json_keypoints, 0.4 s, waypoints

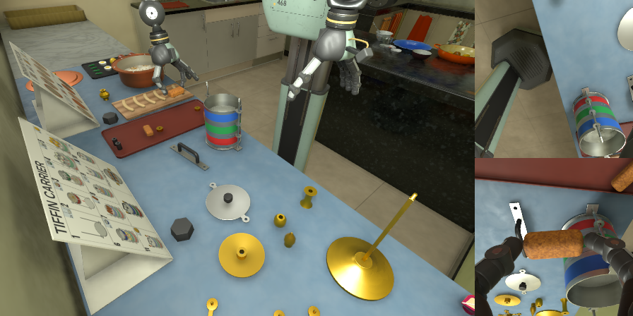R 490 -271 1058, 1 21 -98, -100 7 0, 58, tips 0 -39 145, 23 95 135, 0 36 146, -23 93 136. L 449 243 1182, -1 0 -100, 83 -56 0, 126, tips 0 85 139, 23 -84 140, 0 -84 140, -23 -84 140. Base. Camera 1028 399 1456, -61 -43 -67, -59 81 2
{"right": {"points": [488.3, -295.7, 1175.6, 528.7, -273.8, 1058.1, 451.0, -268.2, 1058.2], "thumb": [0.0, -39.4, 144.7], "index": [23.0, 95.0, 135.0], "middle": [0.0, 36.2, 146.3], "ring": [-23.0, 93.5, 136.4]}, "left": {"points": [449.5, 242.9, 1301.7, 509.5, 202.1, 1181.5, 388.1, 283.4, 1182.0], "thumb": [0.0, 85.5, 138.7], "index": [23.0, -83.9, 140.4], "middle": [0.0, -83.7, 140.3], "ring": [-23.0, -84.4, 140.2]}, "base": [0.0, 0.0, 0.000]}

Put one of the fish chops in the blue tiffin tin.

{"right": {"points": [486.7, -209.0, 1221.4, 520.4, -187.5, 1104.0, 457.7, -179.7, 1104.4], "thumb": [0.0, -37.0, 144.4], "index": [23.0, 97.6, 133.2], "middle": [0.0, 33.1, 146.0], "ring": [-23.0, 93.4, 136.6]}, "left": {"points": [449.3, 243.3, 1301.6, 509.5, 202.3, 1181.4, 388.1, 283.7, 1181.7], "thumb": [0.0, 85.7, 138.1], "index": [23.0, -84.7, 140.3], "middle": [0.0, -83.8, 140.3], "ring": [-23.0, -84.5, 140.1]}, "base": [0.1, 0.0, 0.000]}
